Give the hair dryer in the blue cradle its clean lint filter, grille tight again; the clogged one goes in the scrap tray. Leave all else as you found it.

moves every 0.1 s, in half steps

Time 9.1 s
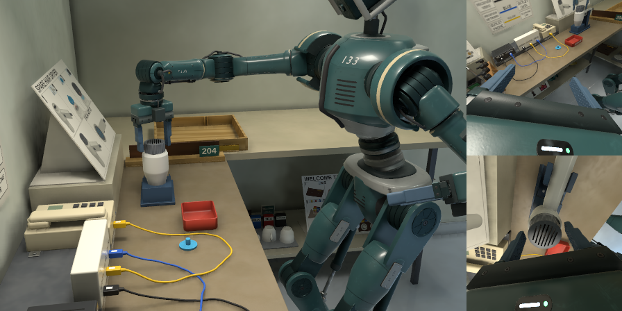C521 R443622579500600500577500564078e488573638 L574599446412536532545539580110e652616486

hold
R500500500500500500460
R500500500500500500460
R500500500500500500460
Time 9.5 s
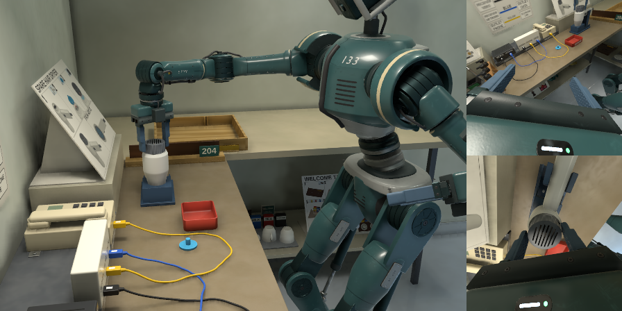C521 R443622579500600500577500564061e488573638 L574599446412536532545539580110e652616486

R500500500500500500460
R500500500500500500460
R500500500500500500490
R500500500500500500490
R500500500500500500490
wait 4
R500500500500456500500
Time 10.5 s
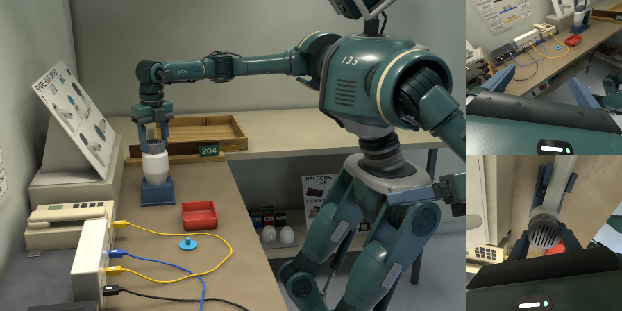C521 R443622579500600500577500564058e488573638 L574599446412536532545539580110e652616486

R500500500500412500500
R500498500500396500500
R500498500502394500500
R500498500502394500500
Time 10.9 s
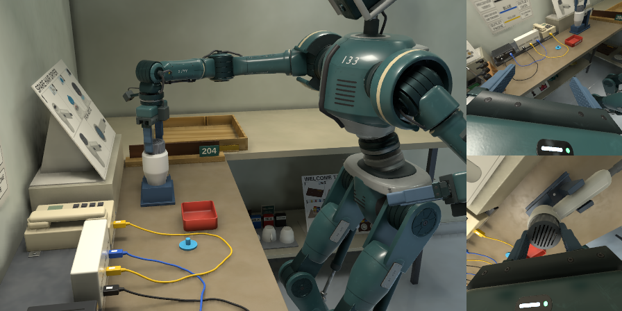C521 R443622579500600500517500598058e488573638 L574599446412536532545539580110e652616486

R500498500502394502500
R498498500502394502500
R498498500502394500500
R500500500502394500500
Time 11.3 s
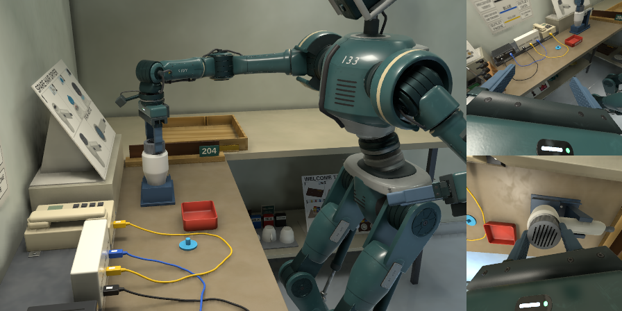C521 R443621579500600500451500587058e488572638 L574599446412536532545539580110e652616486

R500500500500394502500
R500500500500394502500
R498500500502394502500
R498500500502394502500
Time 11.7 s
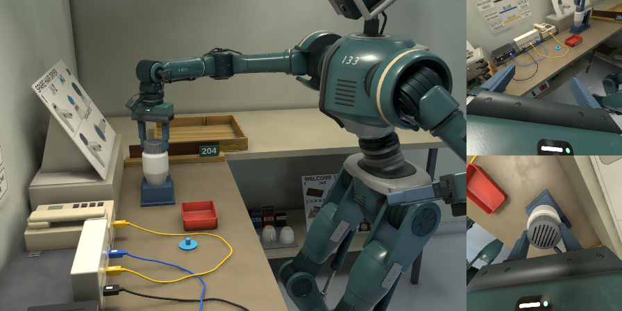C521 R443621579500600500404500527058e488571638 L574599446412536532545539580110e652616486

R498500500500394502500
R498500500500394502500
R498500500500394502500
R498500500500394502500
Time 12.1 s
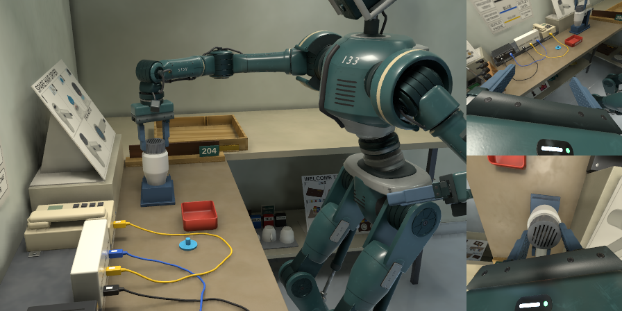C521 R443621579501600500418501443058e488570638 L574599446412536532545539580110e652616486

R498500500500396502500
R498500498500396502500
R498500498500394502500
R498498498500394502500
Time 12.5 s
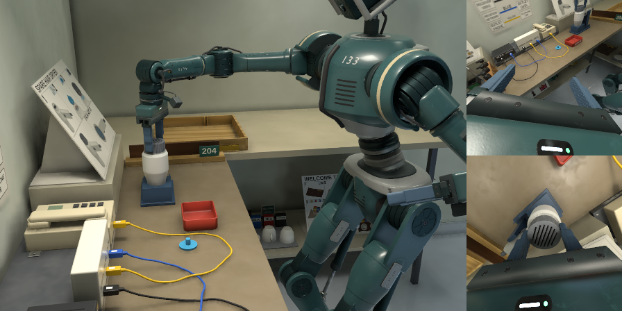C521 R443621580500600501482501402058e488570638 L574599446412536532545539580110e652616486

R498498498500394502500
R498498498500394502500
R498498500500402502511
R498500500500438500500
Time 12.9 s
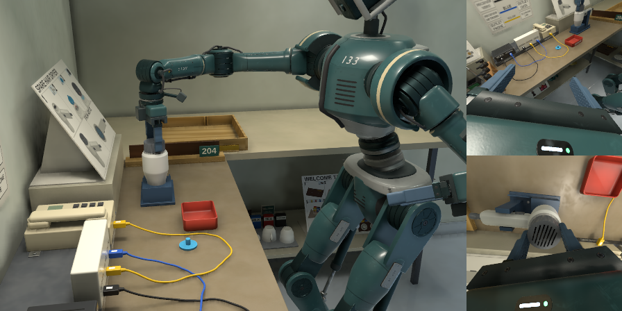C521 R443621579500600500555500416058e488569638 L574599446412536532545539580110e652616486

hold
hold
R502500500
hold
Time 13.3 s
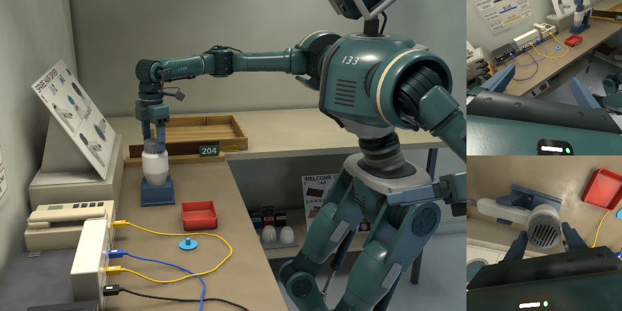C521 R442621579500600500563500422069e488569638 L574599446412536532545539580110e652616486

hold
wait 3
R500500502
hold
hold
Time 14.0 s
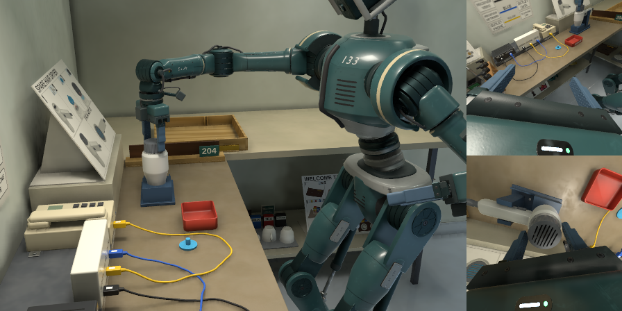C521 R443621579500600500563500422069e488569638 L574599446412536532545539580110e652616486

hold
R500500500500542500500 L500500500463514513500
R500500500498586500500 L500500500426530527500
R500500500498604500500 L500500500413536532500
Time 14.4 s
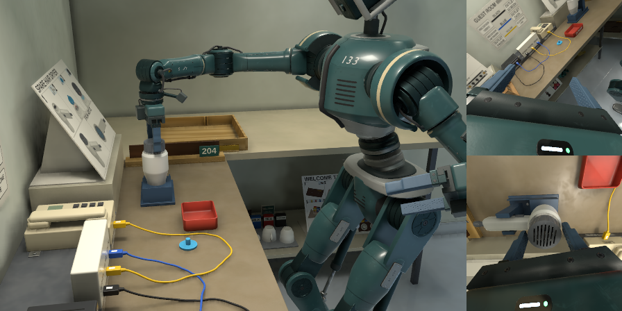C521 R443621579500600500527500404069e488569638 L574599446412536532548568555110e650618486

R500502500500606500500 L500500500413536532500
R500500500500606500500 L500498500411536532500
R500500500500606500500 L500498500411536532500e491506496
R500500500498606500500 L500500500411538532500e500500498
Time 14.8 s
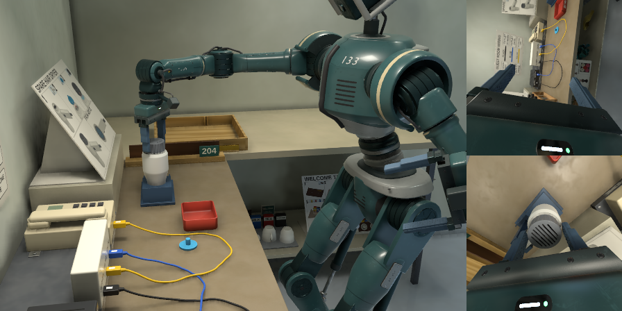C521 R443621580500600500451501413069e488570638 L574599446412536532534593488110e644622486

R500500498498606500500 L500500500413538532500e506496499
R500500500500608500500 L498500498410536534500e500500500
R500500500500606500500 L500500500410536534500e502498500
R500500500500606500500 L500500500411536532500e498502500
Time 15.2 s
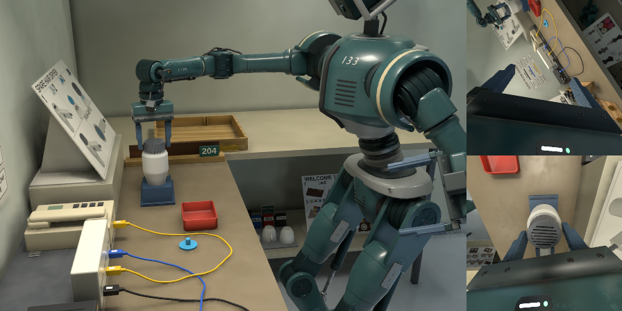C521 R443621579500600500404500473069e488571638 L574599446412536532501568426110e645622486

R500500500500606500500 L500500500413536532500e502498500
R500500500500608500500 L500500500411536532500e498500500
R500500500498606502500 L500500500411536532500e502498500
R500500500498606502500 L500500500410536534500e498502500
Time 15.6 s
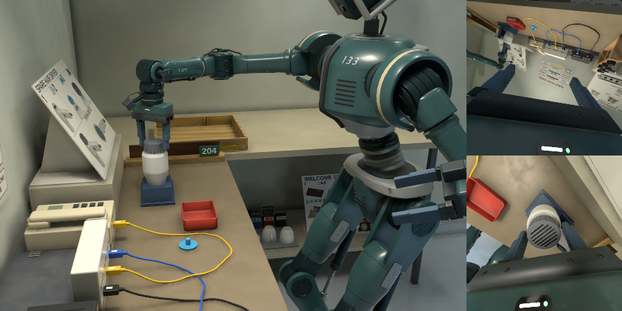C521 R443621579500600500413500550069e488571638 L574599446412536532468505405110e645622486

R500500500500606500500 L500500500419534532500e506496501
R500500500500606498500 L500500500448522519500
R500500500498606500500
R500500500498606500500
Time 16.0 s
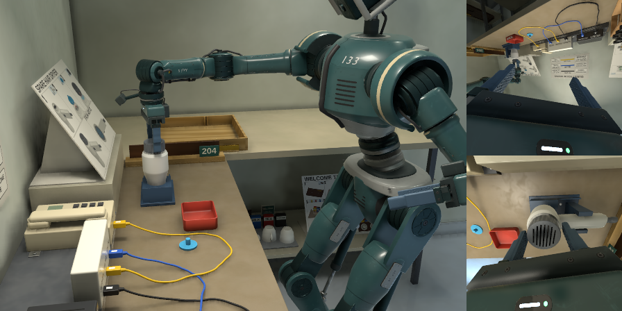C521 R443621579500600500464500593069e488572638 L574599446412536532457472414110e645622486

R500500500500606500500 L500500500
R500500500500606500500
R500500500500606500500
R500500500498606500500
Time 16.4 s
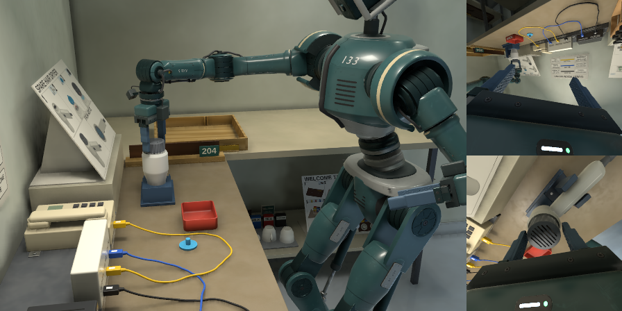C521 R443621580500600500541500591069e488573638 L574599446412536532457473414110e645622486

R500500498498606500500
R500500500500608500500
R500500500500598500500
R500500500500562500500
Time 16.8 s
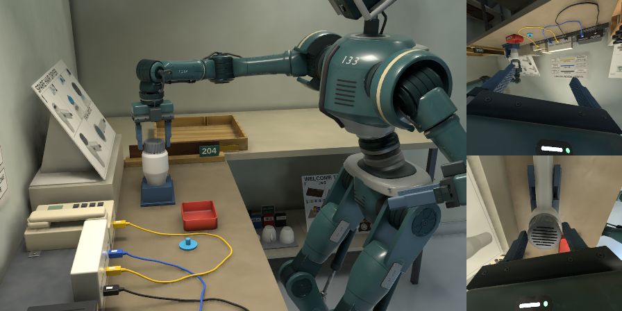C521 R443621579500600500593500537069e489574638 L574599446412536532457473414110e645622486

R502500500500524500500
hold
R500500500500500500460
R500500500500500500460
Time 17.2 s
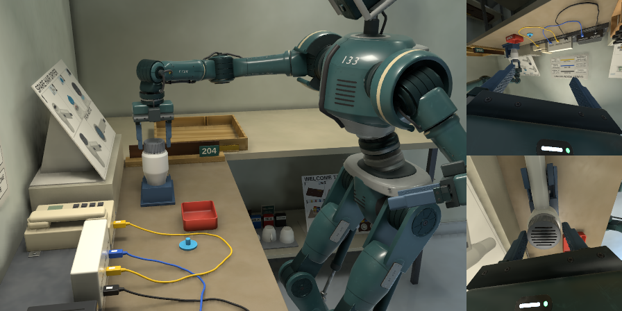C521 R443621579500600500596500527064e489574638 L574599446412536532457473414110e645622486

R500500500500498500460
R500500500500498500460
R500500500500500500490
R500500500500500500490
R500500500500500500490
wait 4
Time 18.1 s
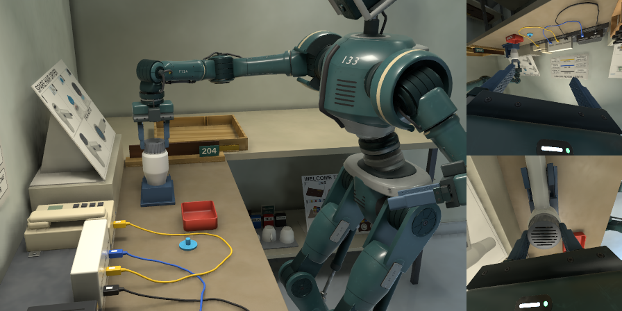C521 R443621579500600500596500527058e489574638 L574599446412536532457473414110e645622486

R500500500500456500500 L495500505496504501460
R500500500500412500500 L486500512489506504460
R500500500500396500500 L474502520482512507460
R500500500500396500500 L465504524476516508460
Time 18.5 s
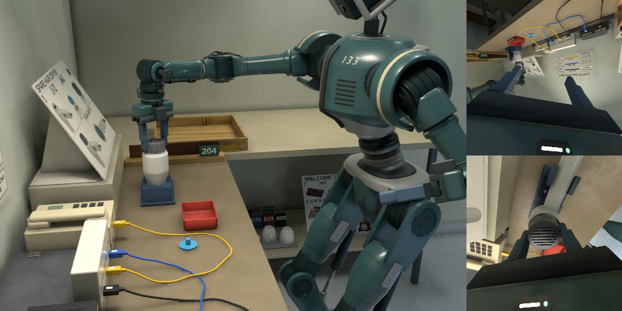C521 R443621579500600500564500577057e488574638 L570599449413536534453463420084e643623486

R500500500502394500500 L458502529472518509460
R500500500502392500500 L455502532472520511460
R500500502502392500500 L455502532470520511460
R500500502502394500500 L458502531470520509460
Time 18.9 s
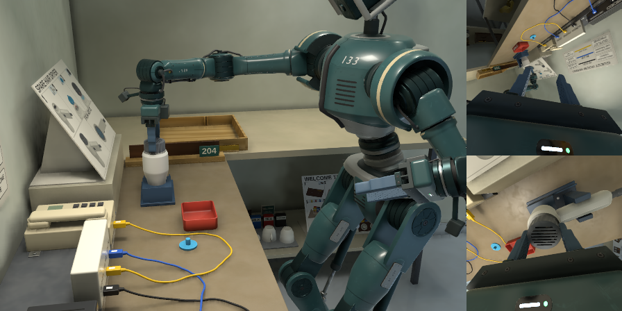C521 R443621579500600500490500599057e488573638 L561600456416538538446444438048e639625484

R500500502502394500500 L458502531470520509500
R500500500502394500500 L458504531472520511500
R500500502502394500500 L453504532472520511500
R500500502502394500500 L449502533470520509500
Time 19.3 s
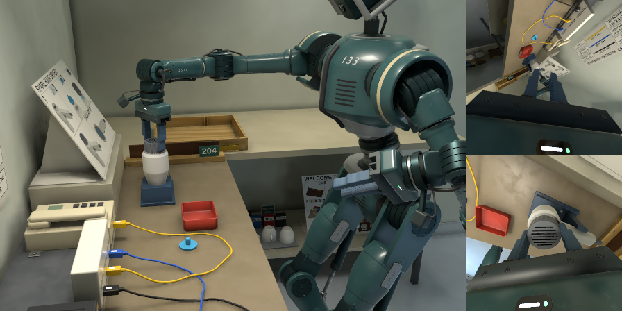C521 R443621579500600499429501570057e488572638 L552600462419541542443430457021e634626482

R500500502502394500500 L440502536470520509500
R500500500502394500500 L434502538472520511500
R500500500502394502500 L430504540472520511500
R498500500502394502500 L428504539470518511500e469488468
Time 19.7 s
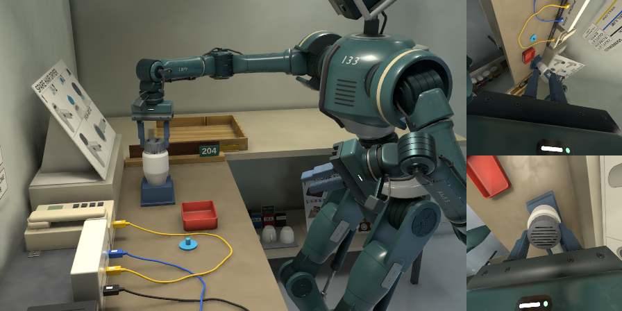C521 R443621579500600500401500490057e488571638 L536601471423546545444419486021e627625476

R498500500502392502500 L426504539470518511500
R498500500502394502500 L426502539472520511500
R498500500502394502500 L426502539472520511500
R498500500502394502500 L428504539472518509500
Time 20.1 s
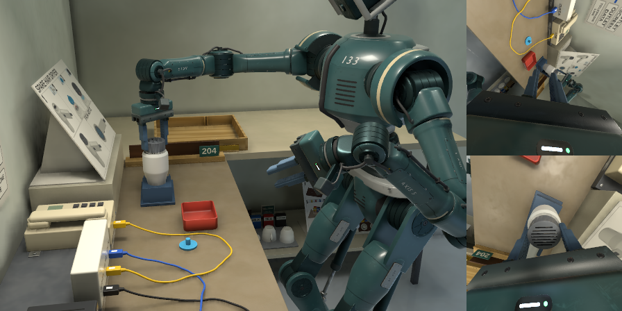C521 R443621579501600500437501422058e488570638 L520602479426550546450414513021e618622468

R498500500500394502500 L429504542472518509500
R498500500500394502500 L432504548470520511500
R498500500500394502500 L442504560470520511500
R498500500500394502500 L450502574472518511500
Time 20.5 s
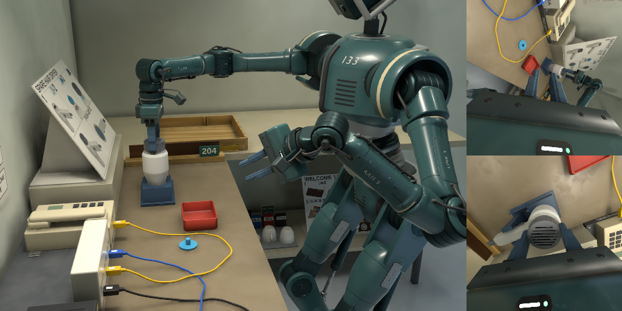C521 R443620580501600500510500401057e488569638 L506603491430555545460417539021e606618462

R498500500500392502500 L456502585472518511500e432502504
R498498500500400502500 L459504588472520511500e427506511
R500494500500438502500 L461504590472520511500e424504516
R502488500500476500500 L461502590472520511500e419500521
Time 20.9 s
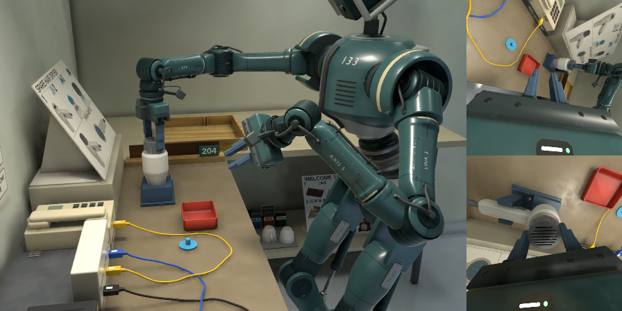C521 R443620579500600500563500422057e488569639 L497604510432559543473426561021e590618464

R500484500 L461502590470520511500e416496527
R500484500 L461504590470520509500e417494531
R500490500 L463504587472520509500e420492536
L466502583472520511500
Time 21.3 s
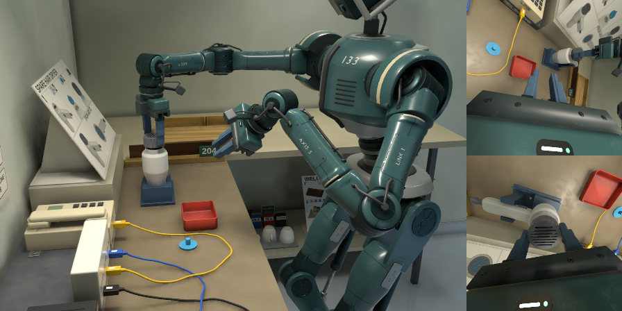C521 R443617579500600500563500423058e488567639 L488605529434564539489440579021e572617471

L474502574472520511500
L483504568470520511500
L489504561470520511500
L494502556472520509500
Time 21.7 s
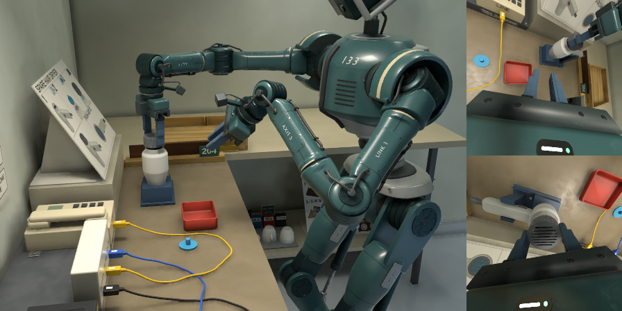C521 R443617579500600500563500423058e488567639 L484605543434567534506459591021e560613477

L494504554472520509500
L494504554472520511500
L494504554472520511500e459480533
L494502554472520509500e461482535
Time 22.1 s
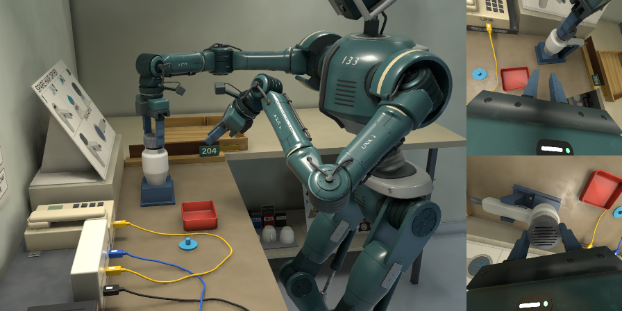C521 R443617579500600500563500423058e488568639 L483606555434570529522480596021e551609482

L494502552472520509500
L495502548474518509500
L497502536480512507500
L498502524487508504500
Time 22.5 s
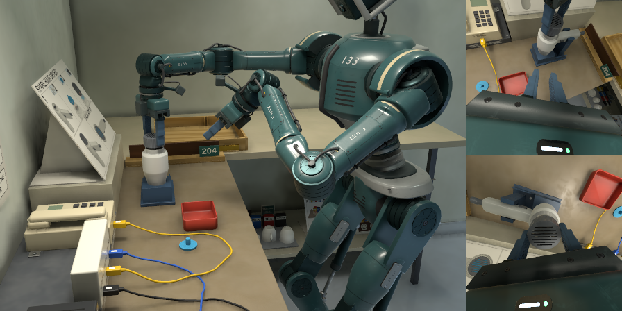C521 R443617580500600500563500423058e488567639 L482606564434571525533498594021e544604489

hold
L499500504
hold
hold
R500492500
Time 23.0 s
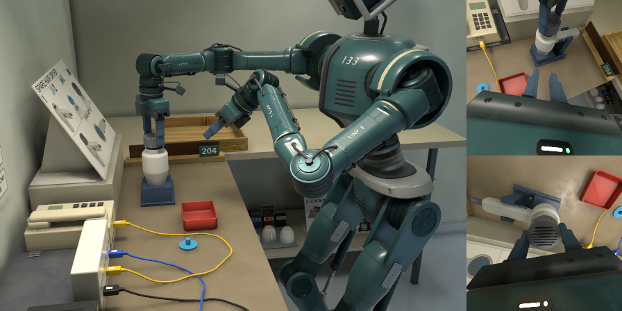C521 R443617580500600500563500423058e488567639 L482607565434571524534500594021e542604490

R500482502 L498500500
R498472510500502500500 L489500504
R496470524500504500500 L474500509
R491476547500508500500 L454502518
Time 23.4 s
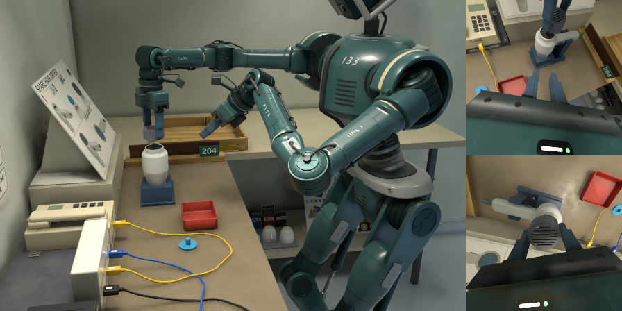C521 R442611583500600500562500421058e488565640 L478607566434571525534500594021e541603491

R488486567500512500500 L437504523
R485494581500514500500 L425502529
R486496585500512500500 L421502530500500502500
R487498583500512498500 L422502528
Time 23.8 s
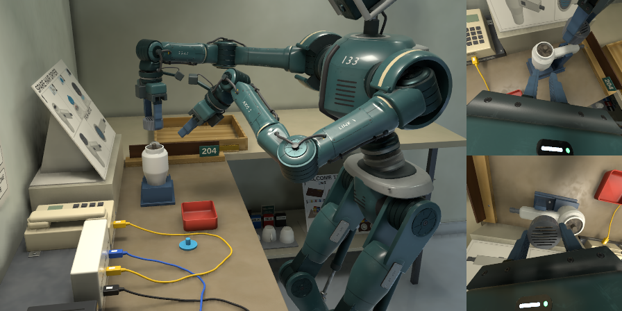C521 R439610600500600500554500416058e491565651 L462608572434571524534500594021e536599499

R486498577500512498500 L426502527e479482549
R489498559500510500500 L443500520
R493498539502506500500 L465500512
R497500518502502500500 L483498505
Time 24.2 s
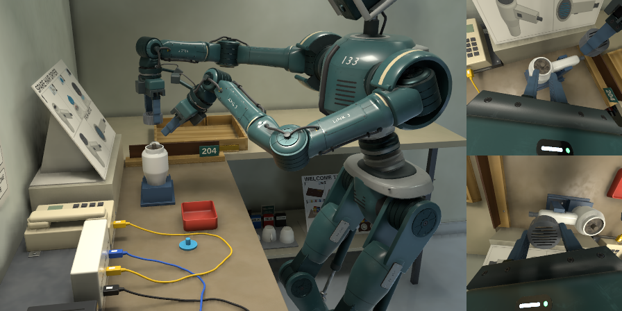C521 R437609611500600500549500413058e494565658 L452608576434571524534500594021e533595507

R499500506
hold
hold
hold
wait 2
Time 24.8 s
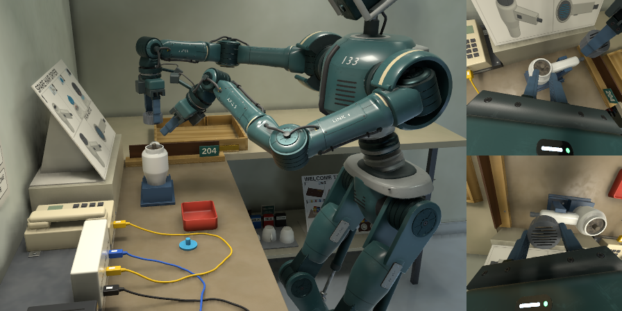C521 R437609612500600500549500413058e494565659 L451608576434571525535500594021e532595508

L493504503
L483510505
L468516508
L457520510
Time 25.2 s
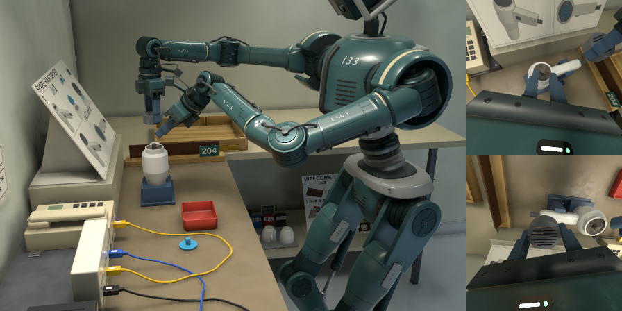C521 R437609612500600500549500413058e494565659 L446611577434571525535500594021e532594510

L461524511
L470528509
L483528505
L493526503
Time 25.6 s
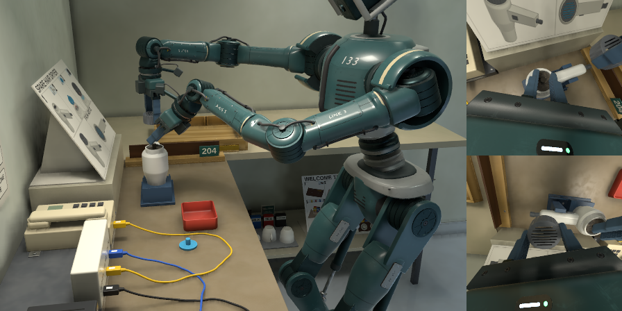C521 R437609612500600500549500413058e494565659 L441616579434571525535500594021e531593515

L500522500
L500514500
L500506500
L500502500
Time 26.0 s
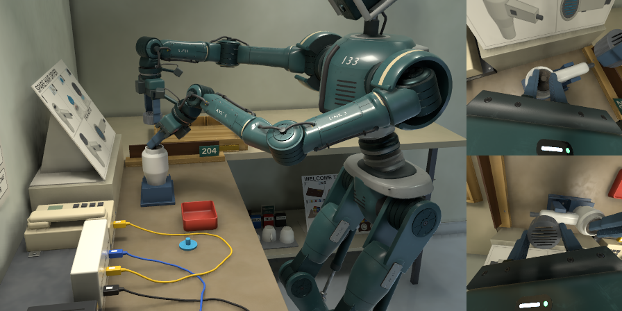C521 R437609612500600500549500413058e494565659 L441619579434571525535500594021e531595515

hold
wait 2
L500500500500500500478
hold
hold
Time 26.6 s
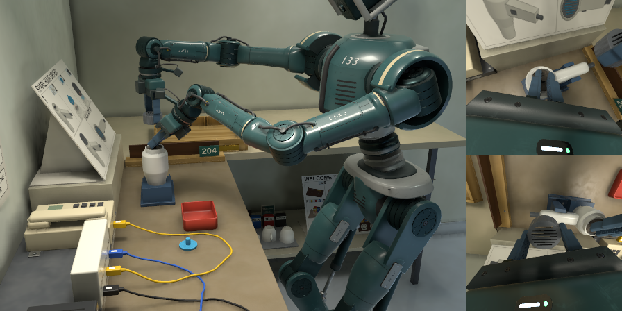C521 R437609612500600500549500413058e494565659 L441619579434571525535500594011e531595515

hold
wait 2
L500496500
L500490500
L500478500
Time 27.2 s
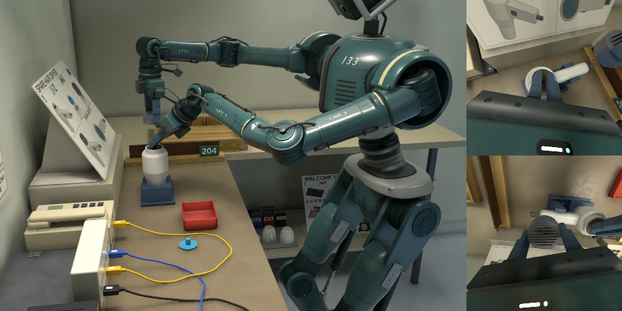C521 R437609612500600500549500413058e494565659 L441618579434571525535500594010e531595515

L502466500
L510464492
L521470477500496500500
L536482460500494500500
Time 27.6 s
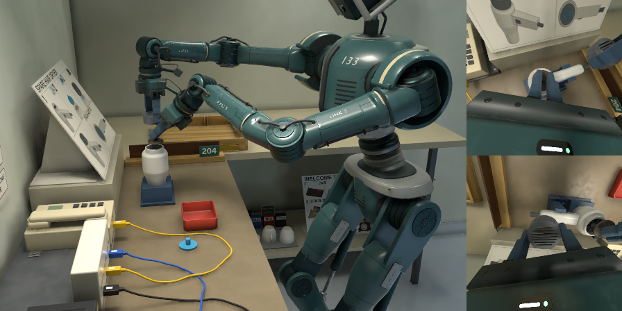C521 R437609612500600500549500413058e494565659 L442612578434571524534500594010e531593512

L553496445500492500500
L563514434500492498500e531540433
L563530434498492498500
L556546439498492500500
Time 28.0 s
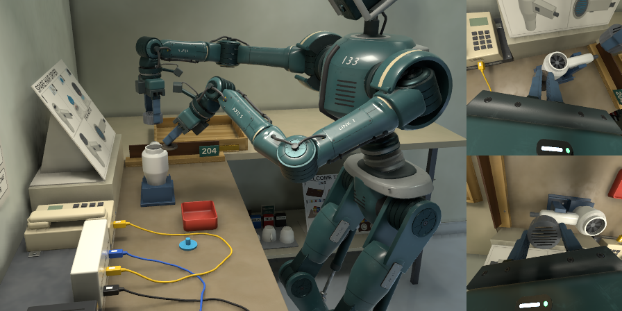C521 R437609611500600500549500413058e494565659 L455613564432570520528500596010e537600498

L553564445500492500500
L551572446500492498500
L550572448500492498500
L548570448500492498500
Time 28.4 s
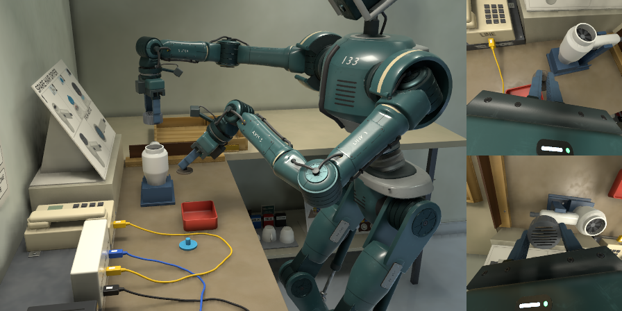C521 R437609612500600500549500413058e494565659 L466627552431571516522500598010e548609487

L546568450500494500500e564540461
L538558458500494500500
L528542471
L515522485
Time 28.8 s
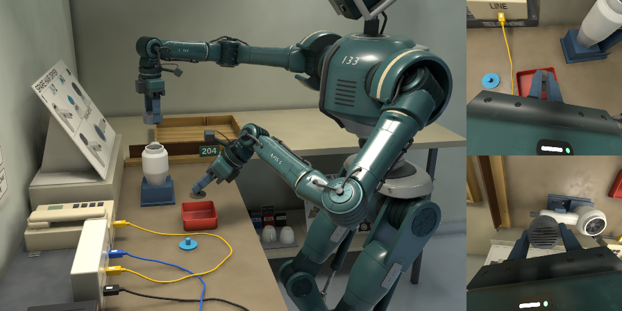C521 R437609611500600500549500413058e494565659 L475639543430571513518500598010e560616480

L505510493
hold
hold
hold
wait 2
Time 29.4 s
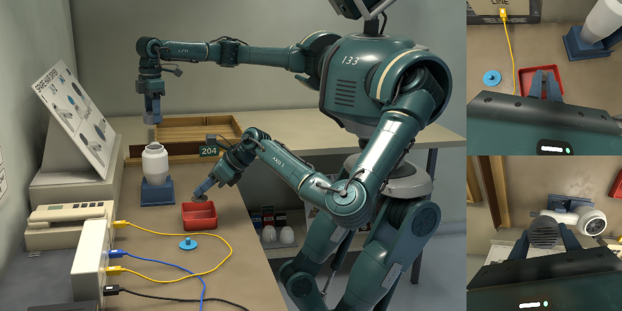C521 R437609612500600500549500413058e494565659 L475640542430571512518500598010e561616479

L500508502
L502520502
L501538504
L500548502
